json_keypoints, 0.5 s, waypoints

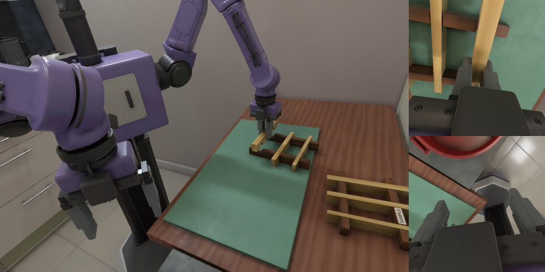R 536 -55 237, 0 1 -100, -21 -98 0, 94. L 295 457 72, 0 0 -100, -90 -43 0, 18. Base. Camera 835 -24 520, -78 35 -52, 48 87 -14
{"right": {"points": [535.8, -55.3, 356.7, 547.4, 1.2, 236.9, 524.0, -110.4, 236.4]}, "left": {"points": [294.6, 456.8, 191.8, 277.7, 448.7, 71.7, 312.1, 464.9, 71.8]}, "base": [0.0, 0.0, 0.000]}

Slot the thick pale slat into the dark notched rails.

{"right": {"points": [536.0, -55.4, 356.7, 547.5, 1.1, 237.0, 524.2, -110.5, 236.4]}, "left": {"points": [293.6, 459.9, 171.6, 284.6, 455.6, 51.6, 303.0, 464.1, 51.6]}, "base": [0.1, 0.0, 0.000]}
